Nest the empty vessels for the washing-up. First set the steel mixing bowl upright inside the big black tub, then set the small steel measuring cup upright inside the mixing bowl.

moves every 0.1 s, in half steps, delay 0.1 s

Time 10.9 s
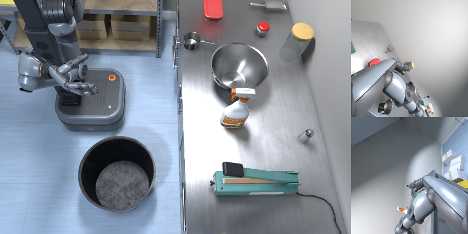C563 R439718401594483528531514406096t517487622i529606624m506607625r482607621e403798458 L519725561532482407409468475096t517513622i529394624m506393625r482393621e418782630

hold
R513502501501500504500t500506502i499494501m500494500r501494500 L495500495500504500500
R533504501502502508500t500511502i499489501m500488500r501488500 L487502489502510499500
R560504500504504514500t500512501i499489501m500488500r501488500 L477504483502516499500
R581508501505504519500t500512500i499488500m500488500r501489500e512496484 L467506478502520499500
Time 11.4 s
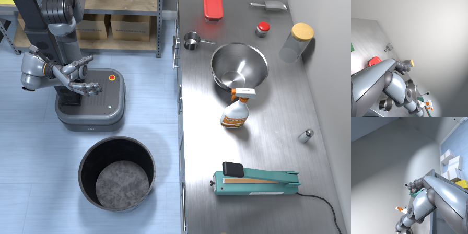C563 R445719401595486527529516406087t517495624i528597625m506599625r483598621e403798458 L517725560527483405407468479096t517513622i529394623m506393625r482393621e418781631

R596510501508504521500t500510500i499488500m500488500r501488500e517492479 L460506474502524499500
R604510501508504523500t500511500i499489500m500488500r501488500e519488472 L451508472502528499500
R606512502507506525500t500513500i499489500m500488500r501488500e522486465 L445510473502530499500
R607514504507506525500t500508500i500498500m500499500r500495500e526482460 L440512477503530497500
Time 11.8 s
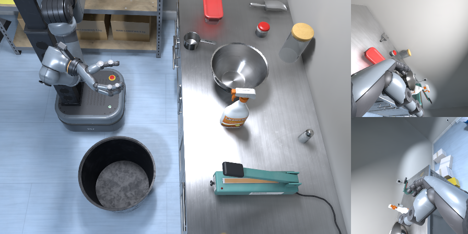C563 R466721401597501524523525406059t517508624i527583625m506584625r484584621e406796454 L507727554509484402405469496096t517513622i529394623m506393625r482393621e415782631

R605516507509506525500t501524497i499488499m500495499r500496500e532480458 L441512481503528497500
R606516509509506525500t500501500i500497500m500497500r500498500e539474460 L444510484502524499500
R606518511507506527500t500508498i499493499m500495499e525468448 L453508488502520499500
R606520511507506525500t499491500i500503500m500498500e505456426 L467508492502514499500
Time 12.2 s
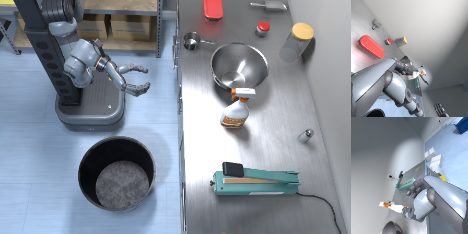C563 R486725402597515521515533407036t517524623i526575624m506579624r485579621e413792445 L495729550492486401405470512096t517513622i529394623m506393625r482393621e410784630

R605524513507506525500t500495500e497444414 L480504495500508500500
R604526516509506525500e506430414 L491500498500504500500
R602528518509504525500e518420421
R603528520507504525500e531412430
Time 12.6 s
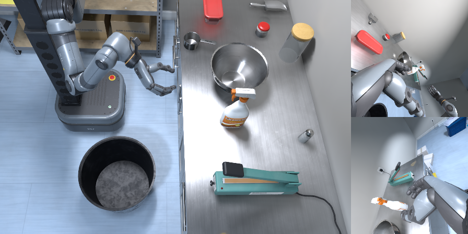C563 R512732406592534519503541409044t517517623i526577624m506577624r485578621e414780428 L489730549484487402406470519096t517513622i529394623m506393625r482393621e408785629

R603530522507506525500e545404442
R601532522509506525500e555402458
R600534525509504525500e566406476
R598536525509504525500e575412494
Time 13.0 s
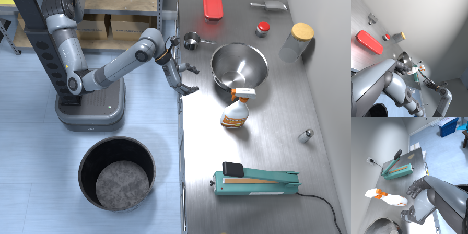C563 R535739411585550518491546412044t517516623i526577624m506577624r485578621e424760416 L489730549485487402406470519096t517513622i529394623m506393625r482393621e409785629

R598538525509506525500e585428516
R597538528509506525500e593440537
R591536529508504523500e592448550
R582534528506502521500e583448554 L500500500
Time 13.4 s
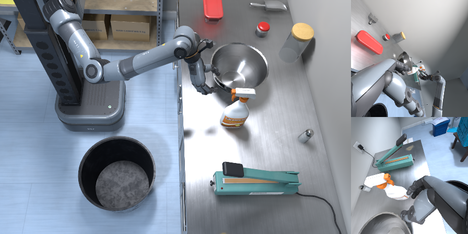C563 R556748416575564518479548415044t517516623i526577624m506577624r485578621e442744419 L490730549485487402406470519096t517513622i529394623m506393625r482393621e409785629

R564526524504502515500e565452549
R546516517503502512500e546460541
R525510510e528480528
hold
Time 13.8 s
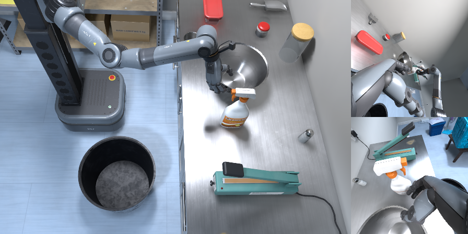C563 R568754420567572519472548417044t517516623i526577624m506577624r485578621e457734430 L490730549484487402406470519096t517513622i529394623m506393625r482393621e409785629

R501500502502502499500
hold
R500500500500500500500
R506510500
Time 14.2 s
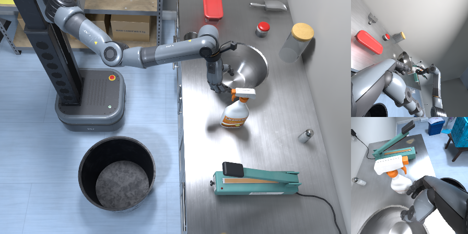C563 R569754421567572519471549417044t517516623i526577624m506577624r485578621e458733431 L490730549484487402406470519096t517513622i529394623m506393625r482393621e409785629

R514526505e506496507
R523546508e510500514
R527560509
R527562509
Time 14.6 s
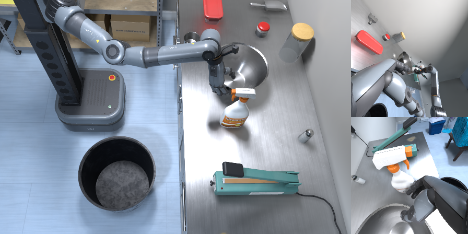C563 R572762422567572519471548417044t517516623i526577624m506577624r485578621e460733433 L489730549484487402406470519096t517513622i529394623m506393625r482393621e409785629

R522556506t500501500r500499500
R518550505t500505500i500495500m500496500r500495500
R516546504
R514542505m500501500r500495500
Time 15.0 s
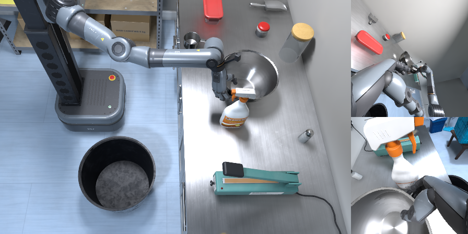C563 R577774423567572519471548417040t517519623i526575624m506576624r485576621e463735438 L490730549484487402406470519096t517513622i529394623m506393625r482393621e409785629

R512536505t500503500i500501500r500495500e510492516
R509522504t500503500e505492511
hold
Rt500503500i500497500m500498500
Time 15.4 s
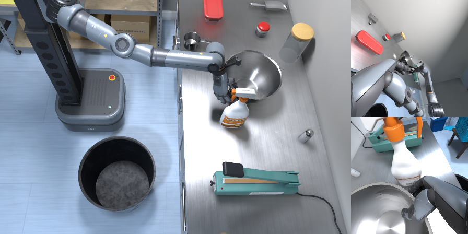C563 R580781424567572519472548417037t517523623i526575624m506578624r485570621e466734442 L490731549484487402406470519096t517513622i529394623m506393625r482393621e409785629

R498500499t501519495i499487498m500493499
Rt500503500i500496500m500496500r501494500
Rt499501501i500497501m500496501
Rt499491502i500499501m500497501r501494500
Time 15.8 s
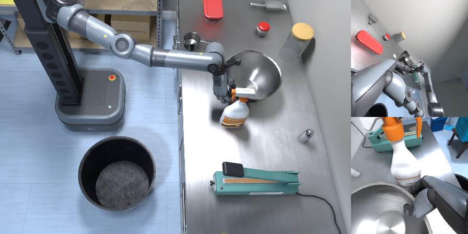C563 R580781424567572519472548417020t518533621i525566624m506573624r485569621e466735442 L490730549484487402406470519096t517513622i529394623m506393625r482393621e409785629

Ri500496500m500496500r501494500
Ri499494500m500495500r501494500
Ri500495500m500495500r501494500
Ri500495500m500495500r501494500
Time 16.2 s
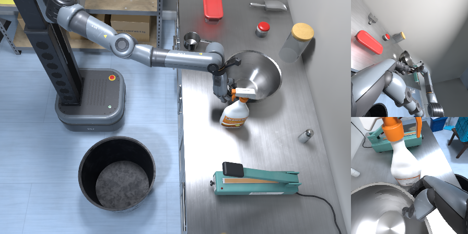C563 R579781424567572519471548417025t517525623i525564625m506568625r486559621e466735442 L490730549484487402406470519096t517513622i529394623m506393625r482393621e409785629

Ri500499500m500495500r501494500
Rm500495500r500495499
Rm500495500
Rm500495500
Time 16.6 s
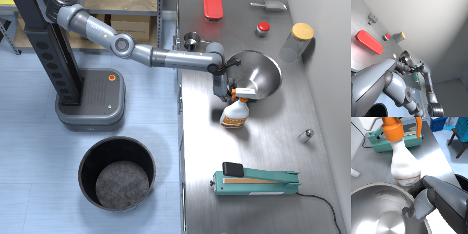C563 R579781424567572519471548417021t517525623i525562625m506562625r487553621e466735442 L490730549484487402406470519096t517513622i529394623m506393625r482393621e409785629

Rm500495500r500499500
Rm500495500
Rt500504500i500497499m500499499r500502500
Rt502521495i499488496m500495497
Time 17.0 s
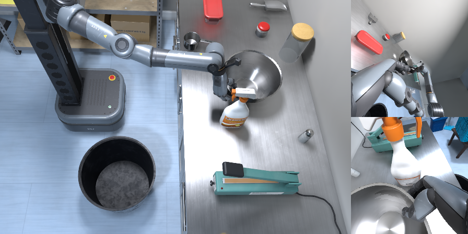C563 R579781424567572519471548417019t517525623i525562625m506558625r487552621e466735442 L490730549484487402406470519096t517513622i529394623m506393625r482393621e409785629

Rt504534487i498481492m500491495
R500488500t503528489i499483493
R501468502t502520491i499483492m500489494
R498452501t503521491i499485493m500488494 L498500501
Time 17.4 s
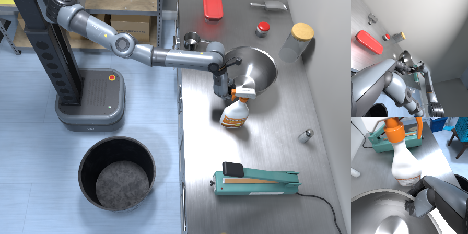C563 R580779424567572519471548417000t517539620i524554622m506556624r487554621e466734443 L490731549484487402406470519096t517513622i529394623m506393625r482393621e409785629

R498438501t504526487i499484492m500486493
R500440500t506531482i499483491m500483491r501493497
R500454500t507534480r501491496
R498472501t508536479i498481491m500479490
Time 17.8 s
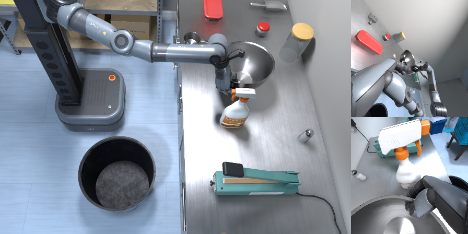C563 R580768424567572518471548417000t516539621i524551621m506557624r487555621e466730442 L490731549484487402406470519096t517513622i529394623m506393625r482393621e409785629

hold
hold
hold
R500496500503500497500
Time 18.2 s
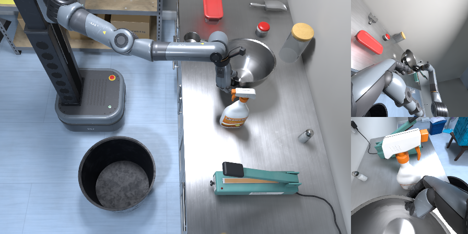C563 R580766424567572518471547417000t515538621i524550622m506555624r487554620e466728442 L490731549484487402406470519096t517513622i529394623m506393625r482393621e409785629

hold
R493496498
R476496494504504499500
R453496488504510499500
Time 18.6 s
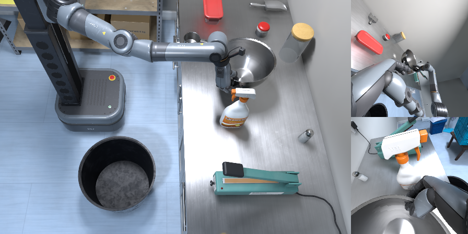C563 R579765424567572518471548417000t515538621i524550622m506555624r487554620e466729441 L490731549484487402406470519096t517513622i529394623m506393625r482393621e409785629

R426494480504514499500
R407494477502516499500
R398492476502518499500
R394492475502520499500
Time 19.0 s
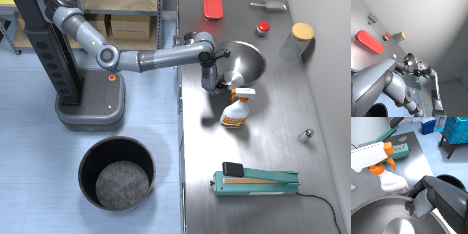C563 R562765419569572511462548421000t515538621i524550622m506555624r487554620e454734427 L490731549484487402406470519096t517513622i529394623m506393625r482393621e409785629

R392494475504522499500e422498440
R391494473504520499500t509537478i499483490m500480488r501492496e422494449
R391492473502520499500
R391492471502522499500
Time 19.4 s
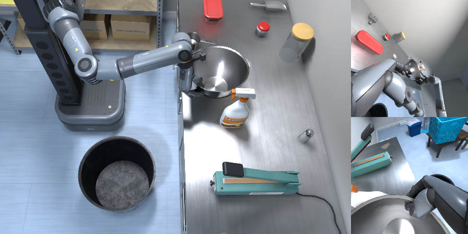C563 R539764413570571500451548428000t516538621i524550622m506555624r487554620e436733413 L490731549484487402406470519096t517513622i529394623m506393625r482393621e409785629

R393494473504522499500
R396496474504520499500
R407498477502518499500
R416500479502518499500
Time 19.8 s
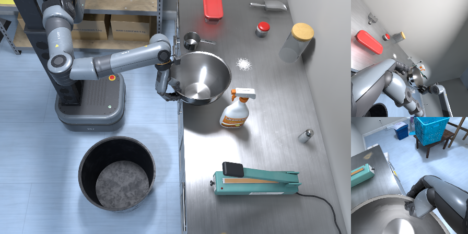C563 R516764407569571489440549436000t516538621i524550622m506555624r487553620e417723405 L490731549484487402406470519096t517513622i529394623m506393625r482393621e409785629

R427504484502516499500
R439508489502514499500e471356547
R446508492502514499500i499483491e484390550
R446506485504514499500e481418544
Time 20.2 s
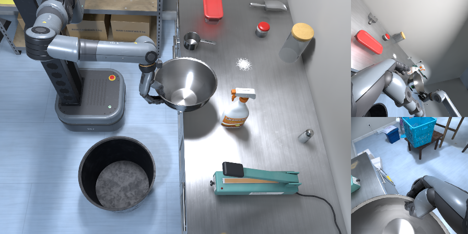C563 R500766403567572481433548444000t516538621i524550622m506555624r487553620e406697410 L490731549484487402406470519096t517513622i529394623m506393625r482393621e409785629

R433520481502518499500e480434543
R415530477501524498500
R404540476501526498500
R407548479502526499500
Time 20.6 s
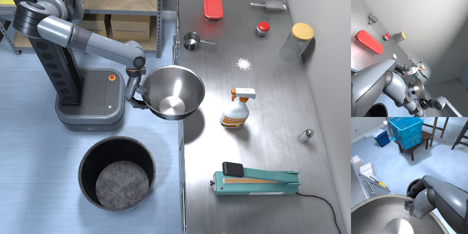C563 R484772399563572471425548455000t516538621i524550622m506555624r487553620e402681420 L490731549484487402406470519096t517513622i529394623m506393625r482393621e409785629

R412558480502528499500
R416564481502530499500
R418566481502530499500
R418566481502530499500i499484492m500480488
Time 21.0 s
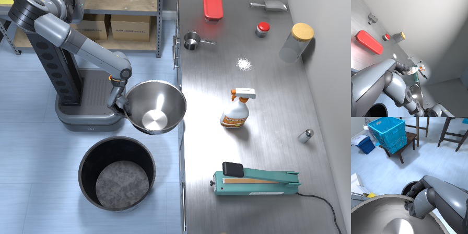C563 R467783394557572460418548470000t516538621i524550622m506555624r487553620e400678423 L490731549484487402406470519096t517513622i529394623m506393625r482393621e409785629

R418564481499530498500
R418562481499530498500
R420564480501530498500
R420566478499530498500
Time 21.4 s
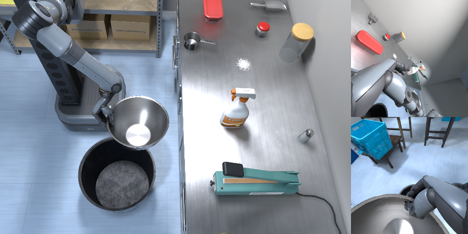C563 R446800389544572447413548493000t516538621i524550622m506555624r487553620e402681420 L490731549484487402406470519096t517513622i529394623m506393625r482393621e409785629

R420566480500530500500
R418564481502532499500
R424558481499530498500
R431554483499526498500
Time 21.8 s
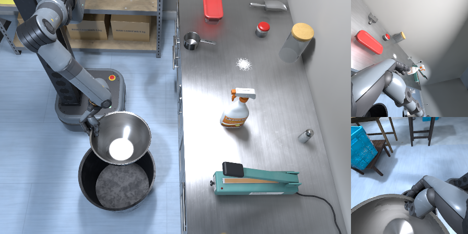C563 R428815384530573438413548514000t516538621i524550622m506555624r487553620e404690414 L490731549484487402406470519096t517513622i529394623m506393625r482393621e409785629

R449542487499520498500
R462528490499514498500
R480514495499508496500
hold
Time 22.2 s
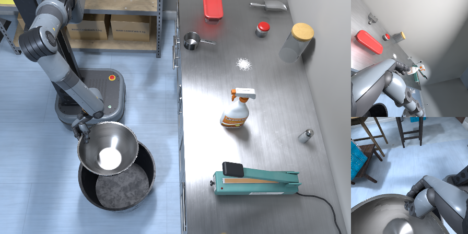C563 R417824380521573435416548525000t516538621i524550622m506555624r487552620e403697410 L490731549484487402406470519096t517513622i529394623m506393625r482393621e409785629

hold
hold
R500498500498500499500t508537479m500479487r500493496
hold
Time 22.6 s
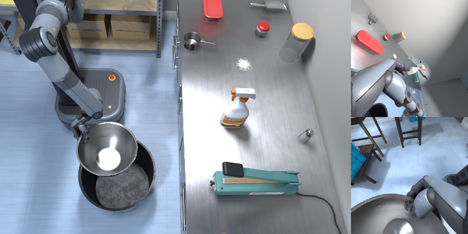C563 R417824381521572434416548526000t516538621i524550622m506555624r487552620e403697410 L490731549484487402406470519096t517513622i529394623m506393625r482393621e409785629

R500502500497500497500 L500504500
R501508502e501508502 L499510502e499512498
R501514502e501516502 L499518502e502520499
R501520502e501520502 L500522500e502524501
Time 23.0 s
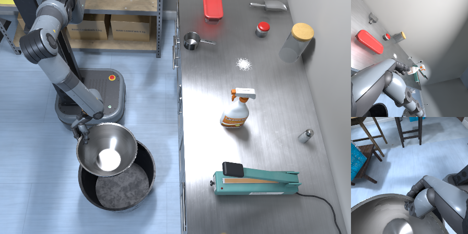C563 R417826381521572434416548525000t516538621i524550622m506555624r487552619e403699409 L489732549484487402406470519096t517513622i529394623m506393625r482393621e408786629

R500526500e501526502 L500528500e502528501
R498534501e501534502 L501536502e500536500
R500538500e500538500 L501540502e499540498
R501544502e499544498 L498544501e495542497
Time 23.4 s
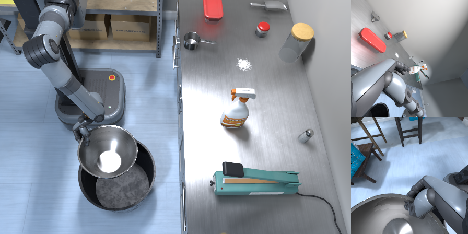C563 R417833381521572434416548525000t516538621i524550622m506555624r487552619e403705409 L490739549484487402406470519096t517513622i529394623m506393625r482393621e408793629

R501546502e501548498 L498550501e493544498
R500542500e500544500 L500546500e498542499
R500540500i499485493r500494497e500540500 L501542502e500540500
R501538502e501538502 L499540502e500540500
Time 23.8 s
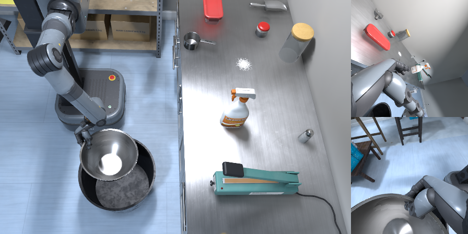C563 R417843380521572434416548525000t516538621i524550622m506555624r487552619e403716409 L490750549484487402406470519096t517513622i529394623m506393625r482393621e407802629

R499536502e501536502 L499540502e500540500
R498536501e501536502 L500538500e500540500
R500536500e501536502 L500536500e502538501
R500536500e501538502 L500538500e500540500
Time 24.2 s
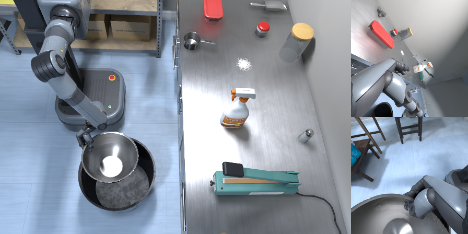C563 R417852381521572434416548525000t516538621i524551622m506555624r487552619e403725409 L490759549484487402406470519096t517513622i529394623m506393625r482393621e407811628

R500536500e501536502 L501538502e500540500
R501538502e500538500 L499542502e498540501
R501538502i499485492m500478486e501538502 L499540502e500540500
R500536500e501536502 L500538500e502540501
